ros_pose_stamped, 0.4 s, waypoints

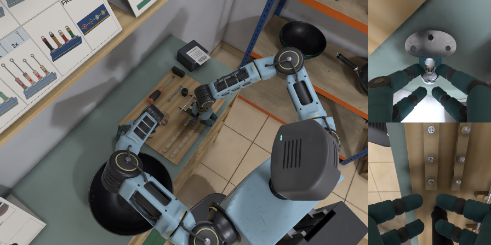R 457 -123 56, 4 -13 -99, 95 31 0, 13, tips 19 -15 109, 19 14 109, -19 14 109, -19 -15 109. L 560 220 54, 23 55 -80, -93 38 -1, 16, tips 18 17 132, 19 -16 131, -19 -11 131, -19 11 131. Base. Camera 105 348 1090, 32 -34 -88, -60 -80 9
right_pose: {position: {x: 0.4569, y: -0.1227, z: 0.0560}, orientation: {x: 0.584, y: 0.808, z: -0.041, w: 0.057}}
right_gripper: {position: 0.0130}
right_thumb: {thumb_x: 0.0186, thumb_y: -0.0147, thumb_z: 0.1088}
right_index: {index_x: 0.0186, index_y: 0.0145, index_z: 0.1092}
right_middle: {middle_x: -0.0186, middle_y: 0.0145, middle_z: 0.1092}
right_ring: {ring_x: -0.0186, ring_y: -0.0145, ring_z: 0.1092}
left_pose: {position: {x: 0.5597, y: 0.2202, z: 0.0536}, orientation: {x: -0.530, y: 0.788, z: 0.171, w: 0.262}}
left_gripper: {position: 0.0164}
left_thumb: {thumb_x: 0.0185, thumb_y: 0.0166, thumb_z: 0.1316}
left_index: {index_x: 0.0186, index_y: -0.0160, index_z: 0.1313}
left_middle: {middle_x: -0.0186, middle_y: -0.0115, middle_z: 0.1308}
left_ring: {ring_x: -0.0186, ring_y: 0.0109, ring_z: 0.1312}
base: {forward: 0.0000, left: 0.0000, turn_left: 0.000}

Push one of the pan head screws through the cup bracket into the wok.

right_pose: {position: {x: 0.4602, y: -0.1224, z: 0.0153}, orientation: {x: 0.584, y: 0.809, z: -0.040, w: 0.057}}
right_gripper: {position: 0.0129}
right_thumb: {thumb_x: 0.0186, thumb_y: -0.0143, thumb_z: 0.1087}
right_index: {index_x: 0.0186, index_y: 0.0149, index_z: 0.1090}
right_middle: {middle_x: -0.0186, middle_y: 0.0149, middle_z: 0.1090}
right_ring: {ring_x: -0.0186, ring_y: -0.0149, ring_z: 0.1090}
left_pose: {position: {x: 0.5599, y: 0.2200, z: 0.0536}, orientation: {x: -0.530, y: 0.788, z: 0.171, w: 0.262}}
left_gripper: {position: 0.0019}
left_thumb: {thumb_x: 0.0178, thumb_y: 0.0132, thumb_z: 0.1306}
left_index: {index_x: 0.0186, index_y: -0.0093, index_z: 0.1292}
left_middle: {middle_x: -0.0186, middle_y: -0.0113, middle_z: 0.1308}
left_ring: {ring_x: -0.0186, ring_y: 0.0108, ring_z: 0.1312}
base: {forward: 0.0000, left: -0.0001, turn_left: 0.000}
